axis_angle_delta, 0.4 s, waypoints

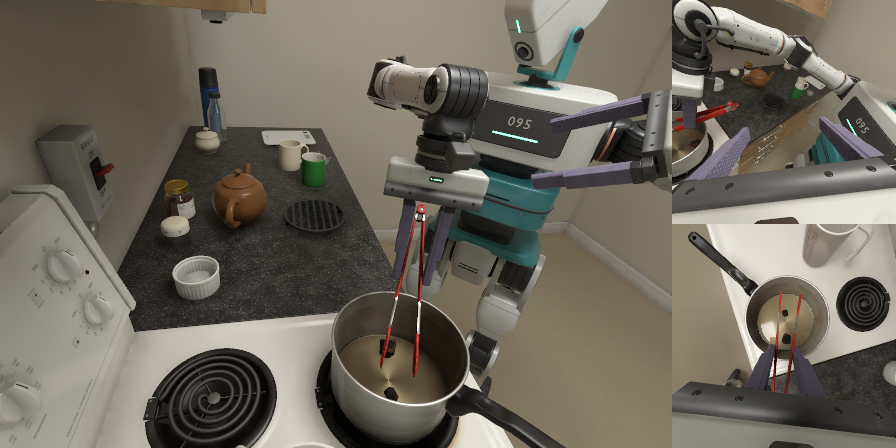R 624 -30 188, 18 6 -98, 35 -94 0, 34. L 395 81 350, -18 -85 -49, -90 -5 42, 128. Camera 1040 75 524, -72 -43 -54, -55 83 8

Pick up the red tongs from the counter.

right position: -0.7 -1.2 0.8; rotation: 0.27 -0.86 -0.43 5.0; gripper: 2.4
left position: 0.0 0.0 0.0
